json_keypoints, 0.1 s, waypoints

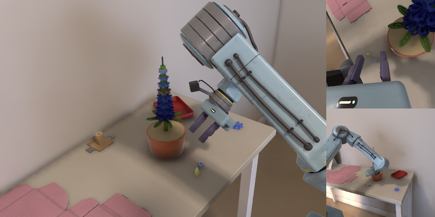R 516 -120 105, 33 70 -64, 91 -41 1, 40. Camera 64 521 665, 56 -64 -53, -77 -64 -4
{"arm": {"points": [477.0, -203.9, 182.2, 488.9, -108.1, 105.1, 543.1, -132.8, 105.8]}}

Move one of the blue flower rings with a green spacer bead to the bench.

{"arm": {"points": [488.8, -208.4, 208.7, 500.8, -112.8, 131.2, 555.0, -137.5, 131.9]}}
